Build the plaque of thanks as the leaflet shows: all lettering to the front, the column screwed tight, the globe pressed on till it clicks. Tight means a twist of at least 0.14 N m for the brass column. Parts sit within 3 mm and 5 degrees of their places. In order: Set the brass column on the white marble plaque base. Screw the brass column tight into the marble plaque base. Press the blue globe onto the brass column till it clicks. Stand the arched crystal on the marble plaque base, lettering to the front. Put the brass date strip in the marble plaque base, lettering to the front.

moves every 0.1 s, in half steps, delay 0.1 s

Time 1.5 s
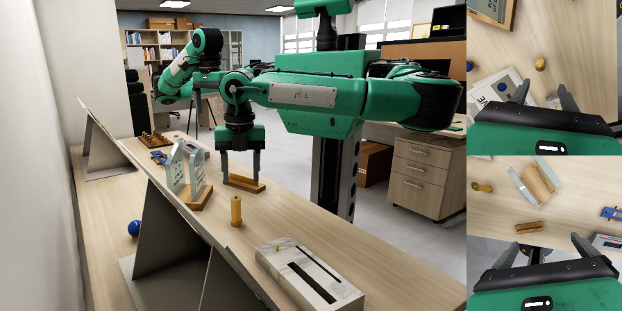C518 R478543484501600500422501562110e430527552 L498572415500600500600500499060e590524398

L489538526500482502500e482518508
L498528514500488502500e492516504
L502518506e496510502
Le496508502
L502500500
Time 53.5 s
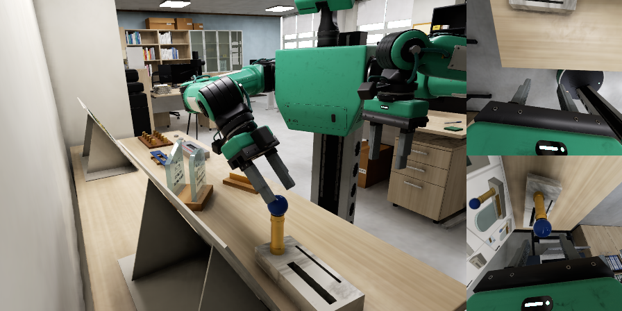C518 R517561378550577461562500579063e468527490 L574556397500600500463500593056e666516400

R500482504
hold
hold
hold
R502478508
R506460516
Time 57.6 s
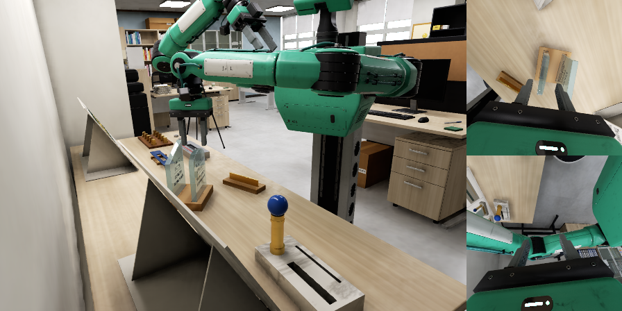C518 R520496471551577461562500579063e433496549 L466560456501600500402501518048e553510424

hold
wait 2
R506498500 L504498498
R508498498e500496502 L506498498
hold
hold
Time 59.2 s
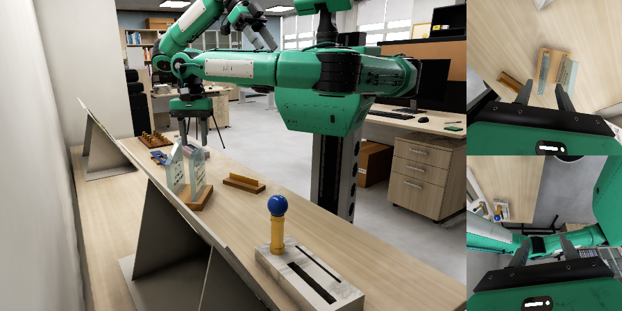C518 R521495471551577461562500579063e434495549 L467560456500600500402500518048e553510424

L510548500500502502500
L506552500500502502481e500526496
L504546500e496522500
L504534500e498518500
L504520500
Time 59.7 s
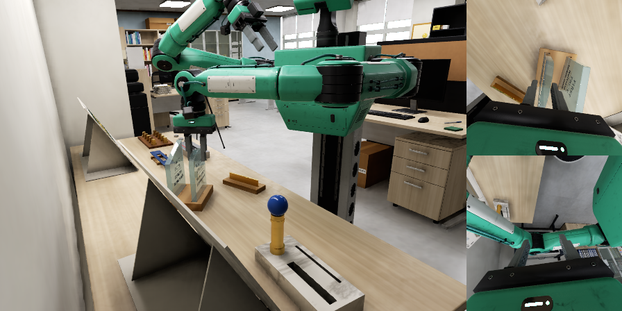C518 R521495471551577461562500579063e433495549 L468572456500600500402500519029e554515422

L504508500
L502500500
L502498500500500500471
hold
hold
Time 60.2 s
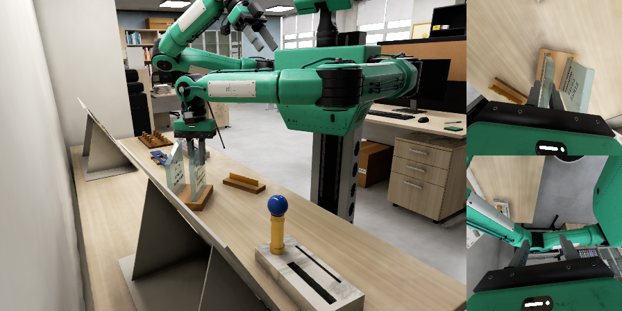C518 R521495471551577461562500579063e433495549 L468574456500600500402500519014e554517422

hold
L504496500
L504484500
L504470500
L504454502
L504444502
L504450502
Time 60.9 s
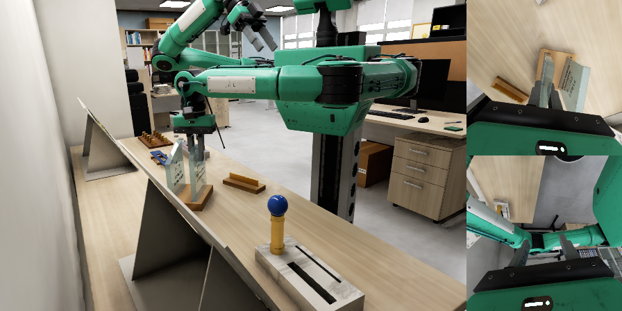C518 R521496470551577461562500579063e433494549 L468570456500600500402500519015e555515422

L502464500
L502482500
hold
hold
hold
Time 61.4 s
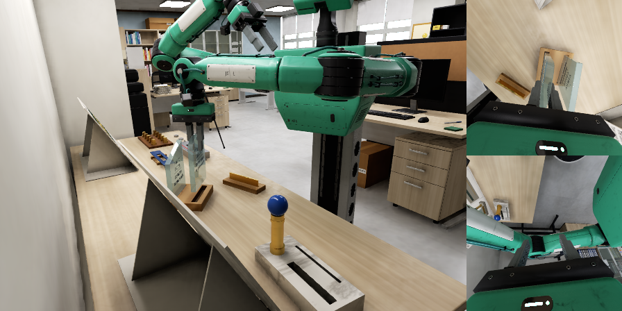C518 R521496471551577461562500579063e433494549 L468563456500600500402500519015e555512422

L516482494
L532470485
L553466469e545482461
L569474457e559484451
L581480442500496500500e575490442
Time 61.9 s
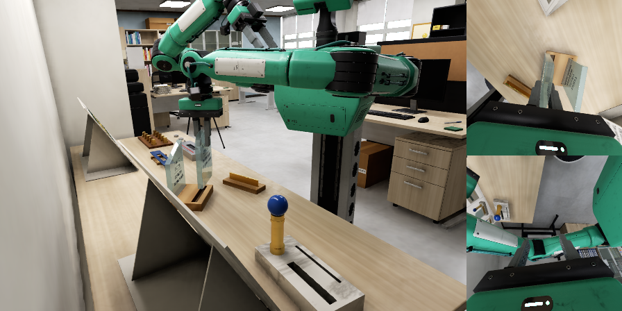C518 R521496471551577461562500579063e433495549 L475558451500600500402500519015e560509418

L585482434500490500500e581496442
L584484428500482500500e583500446
L582488424500474500500e583498452
L580490422500470498500e587502456
L576492420500470500500e585502462
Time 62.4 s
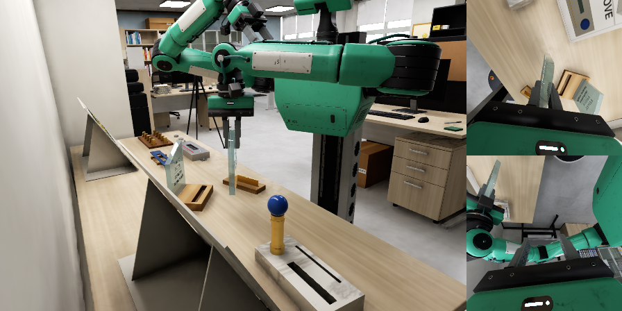C518 R521495471551577461562500579063e433495549 L496556433500600500400500504015e581508403

L574492418500470500500e581504468
L572494416500470500500e583504472
L568494415500470500500e576502478
L564494415500470500500e574504482
L562494413500472500500e568504487
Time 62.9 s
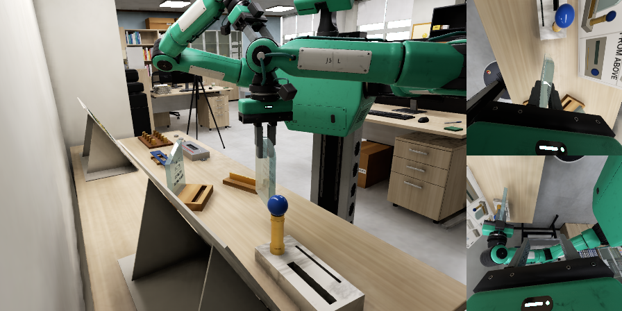C518 R521495470551577461562500579063e433495549 L515556411500600500403500477015e604509395

L560496411500472500500e564504491
L558498409500472500500e558504493
L556500407500476500500e552506495
L554502405498486500500
L550506405
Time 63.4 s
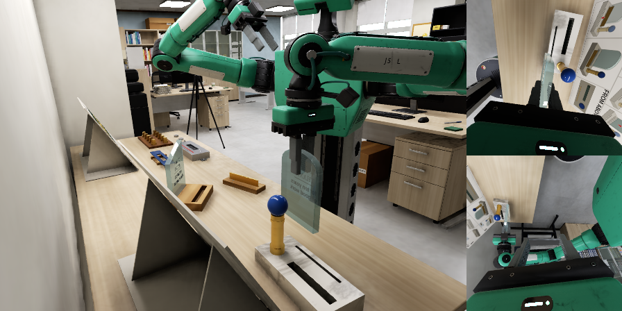C518 R521495470551577461562500579063e433495549 L530556387500600500411500455015e621510392

L542506411
L536510421500500500500
L527514439
L517516460
L508512480e498504500
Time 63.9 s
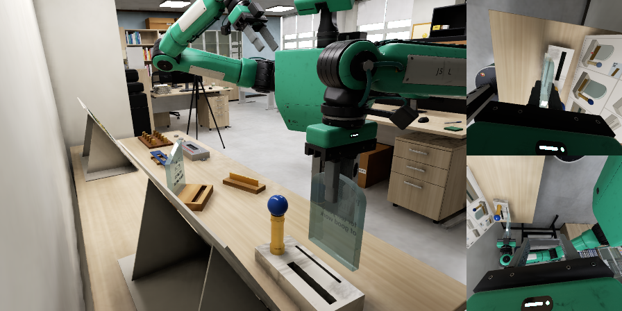C518 R521496470551577461562500579063e433495549 L539561366500600500411500454015e629513392

L504506494e496498500
L500500502
hold
L500494504
hold
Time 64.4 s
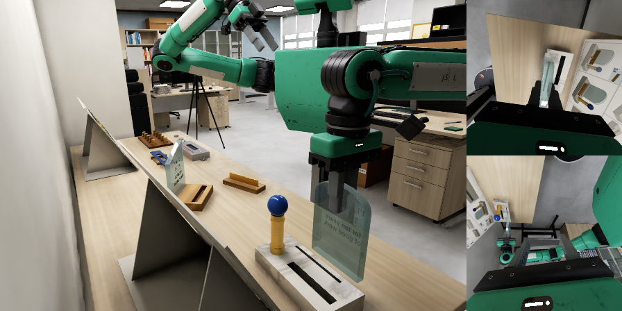C518 R521496470551577461562500579063e433495549 L540563364500600500411500454015e629514392

hold
hold
L498492504
L498492506
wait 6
L486494492504500502500
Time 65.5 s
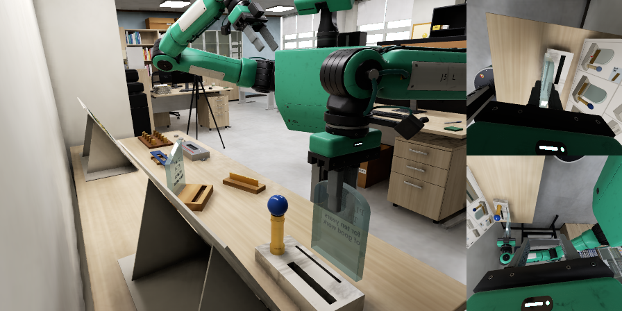C518 R521496470551577461562500579063e433495549 L540563364500600500411500454015e629514392

L470494481508500504500
L457496471510502506500
L455498471510502506500
L463498477508500504500
L476498485504500504500
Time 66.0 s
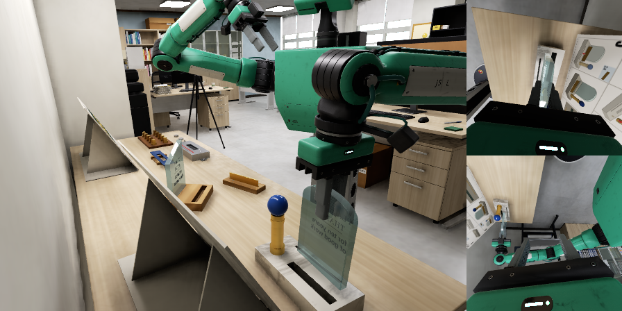C518 R521496470551577461562500579063e433495549 L532564358497600507411500455015e619515392

L488496492
L496498498502500502500
L500500502
L500506504
L500508502
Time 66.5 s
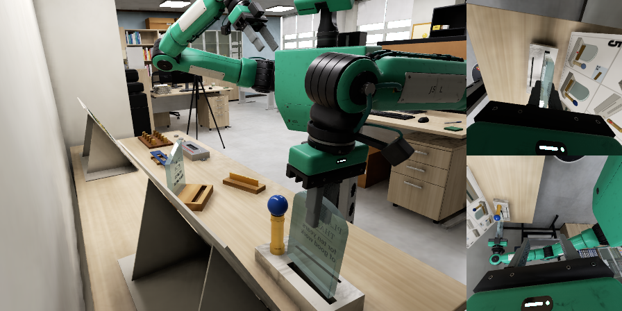C518 R521495470551577461562500579063e433495549 L528565356495599510411500455015e615516392

L502508502
L502502502
L502498504
hold
hold
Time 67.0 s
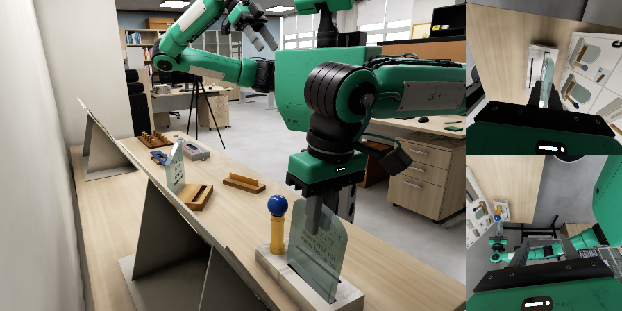C518 R521496470551577461562500579063e433495549 L528568356495599510411500455015e615518392

L504492496
L506494492
L504496498494500498500
L498500510488500494500e490490500
L496502514486500492500e492488502
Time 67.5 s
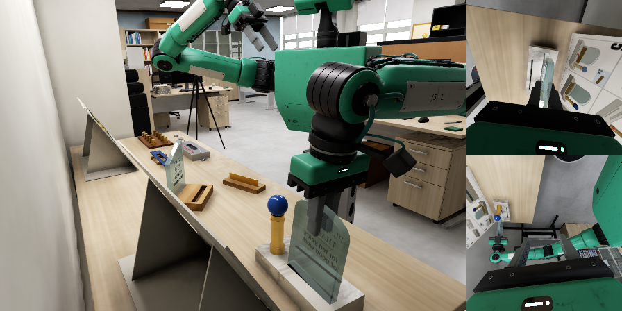C518 R521496470551577461562500579063e433495549 L529568355495599509411500455015e615518392

L496502512486500494500
L498504508492500496500
L500504504
L500508504
L500508506
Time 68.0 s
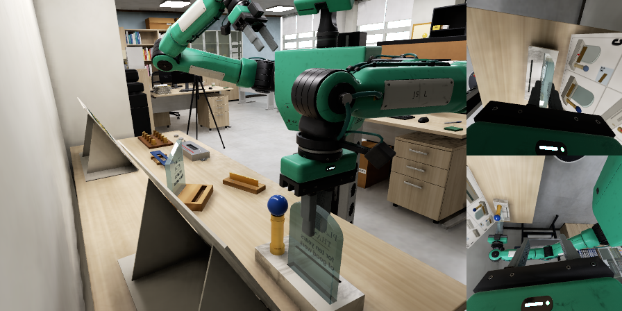C518 R521495470551577461562500579063e433495549 L528570357499600501411500455015e614516392

L500506506
L500502504
hold
hold
hold
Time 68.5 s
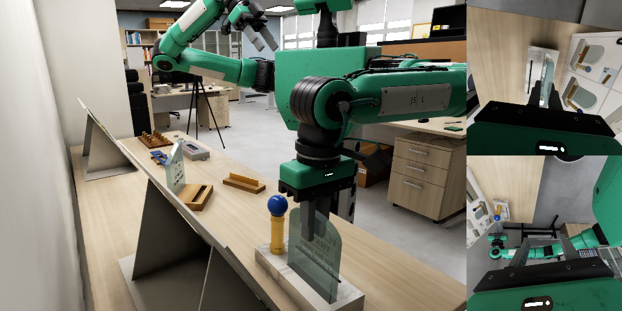C518 R521495470551577461562500579063e433495549 L527572357500600500411500455015e614517392

L502500502500500500525
L502496504
L502480504
L502462502
L502446502
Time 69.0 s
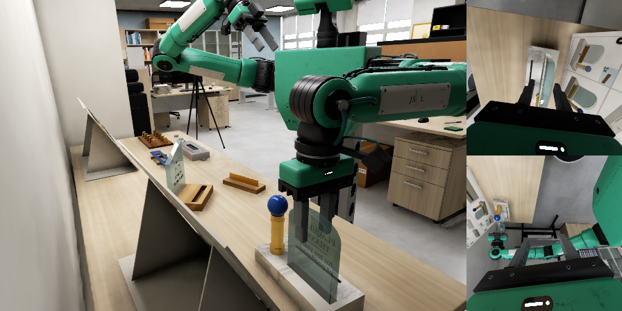C518 R521496470551577461562500579063e433495549 L527571358500600500411500455040e614517392

L500436502
L500440502
L500458504e488480502
L502478502e492486502
hold
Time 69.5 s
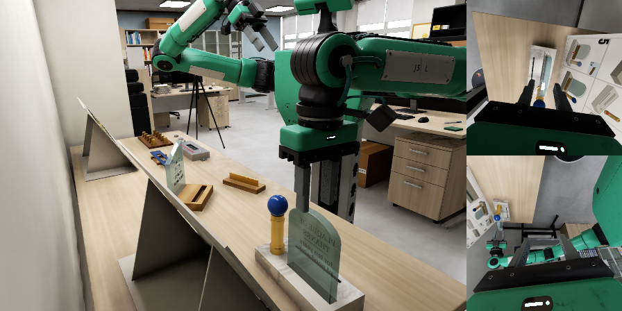C518 R521495470551577461562500579063e433495549 L527558358500600500411500455040e613511393

L502498502
hold
R500500502 L502494502
R488512502 L504480500
R474526501498502498500 L506462498
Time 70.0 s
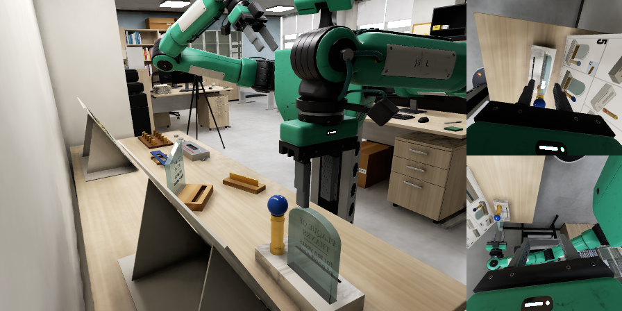C518 R521496470551577461562500579063e433495549 L528556358500600500411500455040e614510393

R462544501496502496500 L512444496
R454558503496502494493 L522434490
R450572505494502492500 L538430477
R448582505494502492494 L547434467e514470504
R448586507494502492500 L549456463e512478502
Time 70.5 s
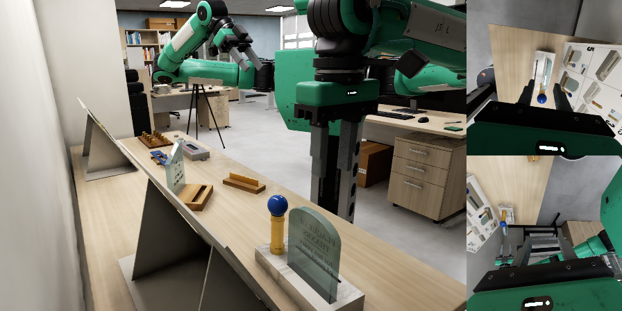C518 R509511470554572457563500578049e429507560 L533541353500600500411500455040e615505393

R448586507494502494493 L543480467e512492500
R450588511494500494500 L529502475e508502500
R454590513494500492494 L516512488
R456590517494502492500 L506510496
R460588519494502492500
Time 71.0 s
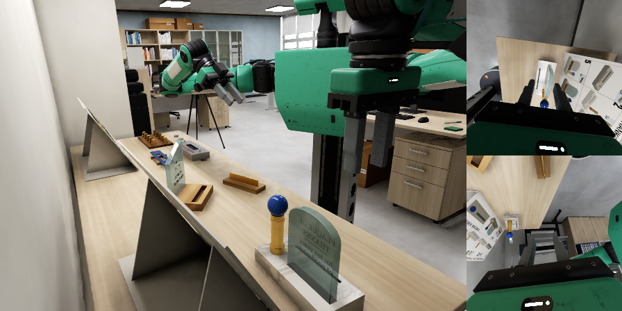C518 R496535473558566452564500577036e429524579 L541539347500600501411500455040e620502393

R465590525494502492500
R469592527494502492500e517526568
R475592531
R481594534496500496500
R489594540
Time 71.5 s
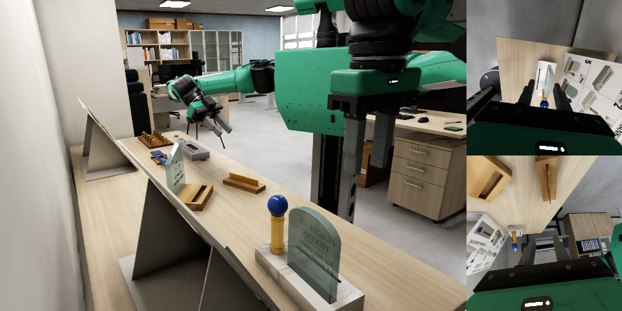C518 R487559479561560449565500576036e433533597 L541539347500600500411500455040e620502393

R495592542498500498500
R503584540498500498500
R509576536
R511560528
R508546516500500500500
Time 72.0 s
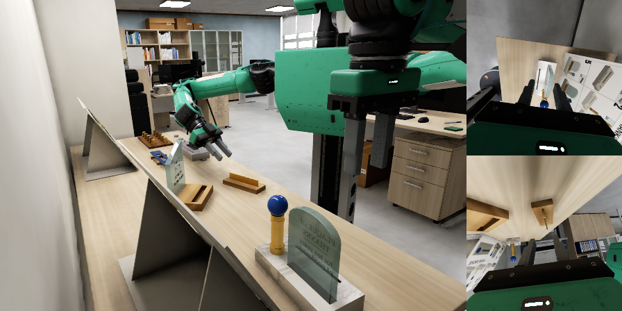C518 R487582489563558447565500576036e438536609 L541539347500600500411500455040e620502393

R504528508
R502516504
hold
R504500500
hold
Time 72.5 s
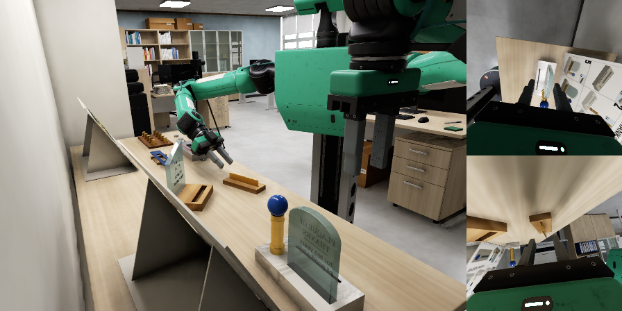C518 R487588491563558447564500576036e438537610 L541539347500600500411500455040e620502393

R502498500
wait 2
R500498502 L504500502
L504500500
R500498502
hold
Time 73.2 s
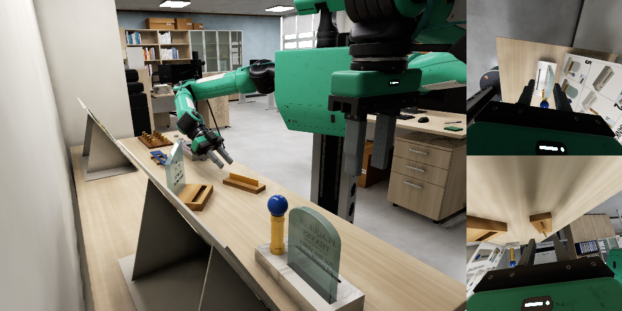C518 R487588491563558447564500576036e438537610 L541539346500600500411500455040e620503393

hold
hold
L504498502
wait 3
R514508490
R524520481
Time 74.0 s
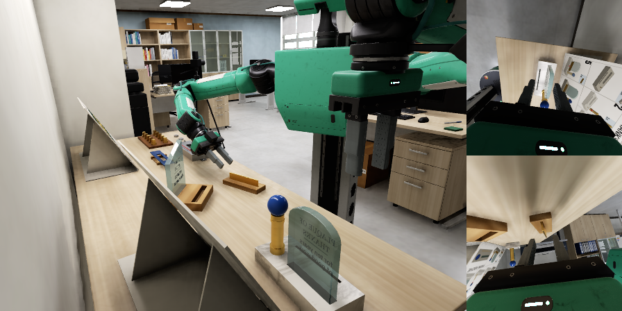C518 R487588491563558447565500576036e438537610 L541539347500600500411500455040e620503393

R528528477e489520466
R524530481498502500481e493520470
R516526488
R510522496500500500500
R504512498
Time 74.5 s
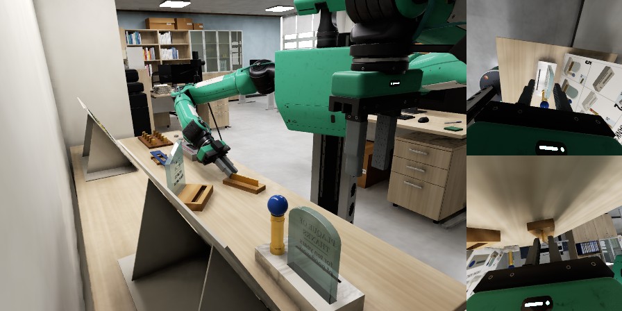C518 R493595486562557446565500576017e437543604 L541539346500600500411500455040e620503393

R504506500
hold
hold
R502498500500500500483
hold
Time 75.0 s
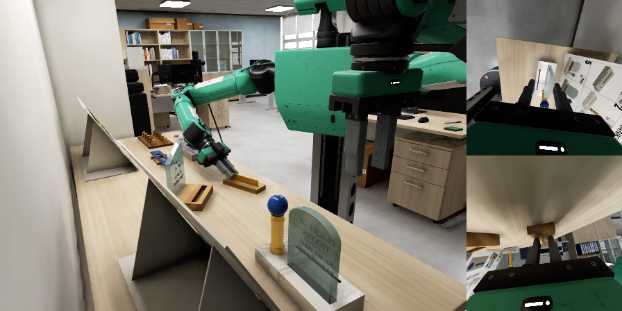C518 R493596485563557447565500576014e437544603 L541539346500600500411500455040e620503393

hold
hold
R500496502
R502486502
R502472502
R502458502
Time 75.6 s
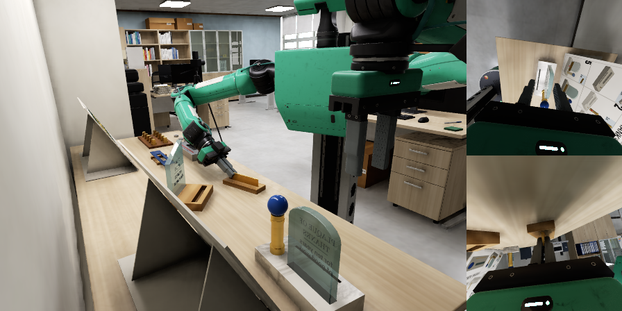C518 R493595485563557447565500576003e437543603 L541539346500600500411500455040e620503393

R502450502
R502458500
R500470500
R502484500
R502492502
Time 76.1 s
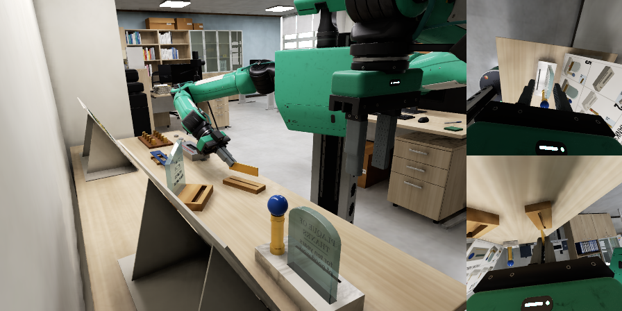C518 R493585485562557447565500576003e436540604 L541539346500600500411500455040e620503393

hold
hold
R508490484
R515482464498502500500
R523480441498506500500
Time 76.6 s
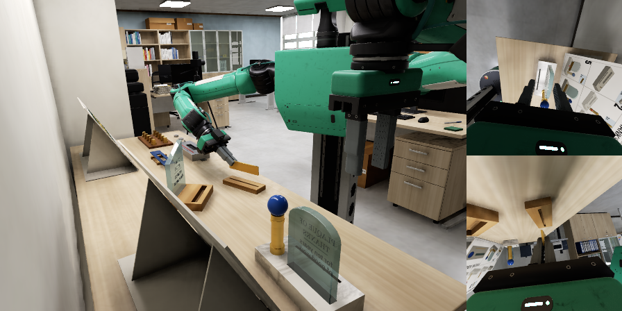C518 R494584483563557447565500576003e436540603 L541539347500600500411500455040e620503393

R528482425500510500500
R536484409500512500500e482522398
R538486401500512500500e486520386
R540488397498512500500e493520382
R540492397498514500500
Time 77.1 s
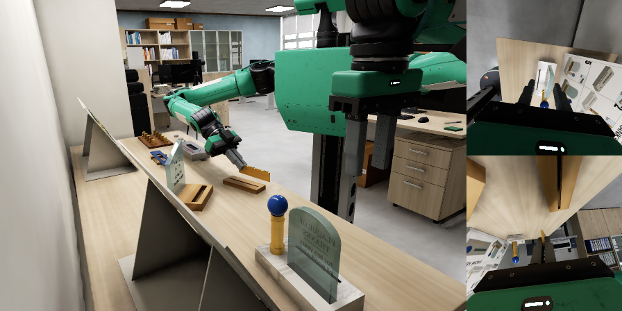C518 R502580461558557442571500570003e432546581 L541539346500600500411500455040e620503393

R540494397500514500500
R540496397500514500500
R540498397498514500500
R540498399498514500500
R540500399498514500500
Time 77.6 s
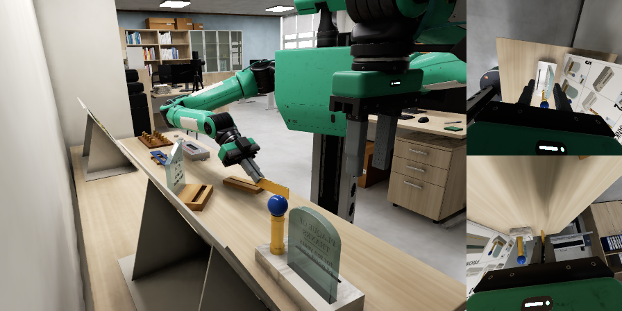C518 R513580433550557435579500561003e435551551 L541539346500600500411500455040e620502393

R540502397498514500500e542518395
R540506397498514500500e548514397
R538506399500514502500
R536510409500514500500
R532512419498512500500
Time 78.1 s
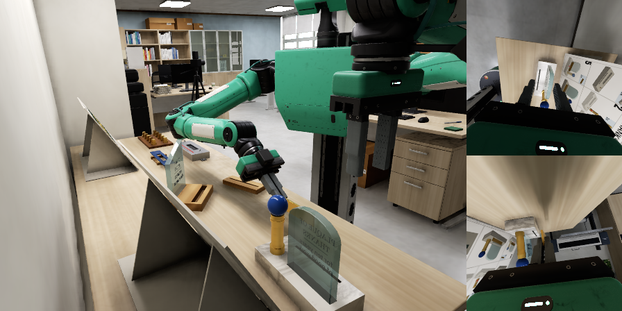C518 R523581406542557430586500551003e446556524 L541539346500600500411500455040e620502393

R525514437498510500500
R517512456498508500500
R508510478
R502508492
hold
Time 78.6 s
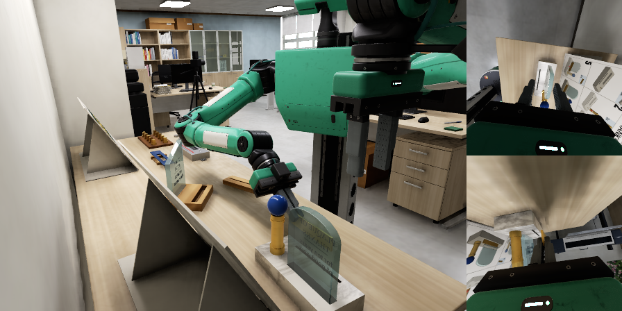C518 R529585393537557427589500545003e457560511 L542539346500600501411500455040e620502393

R500500502
hold
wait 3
R498496504
hold
hold
